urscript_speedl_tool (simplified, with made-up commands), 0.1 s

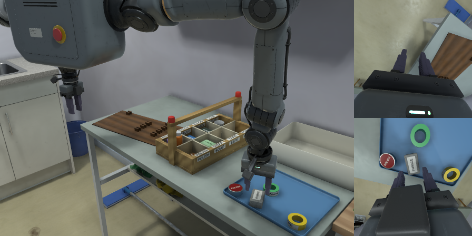R 234 591 804, 8 98 19, 92 0 -38, 49. L -474 520 1314, 0 100 0, 51 1 86, 34. Base. Camera 666, -1 40 92, 100 3 0

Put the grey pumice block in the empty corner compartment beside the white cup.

right: speedl(in_tool([0.041, -0.005, 0.131, 0.00, 0.00, 0.00]), a=5)
right: rq_move(122)
left: speedl(in_tool([0.000, 0.000, 0.000, 0.00, 0.00, 0.00]), a=5)
left: rq_move(162)
set_base([0.000, 0.000, 0.00])
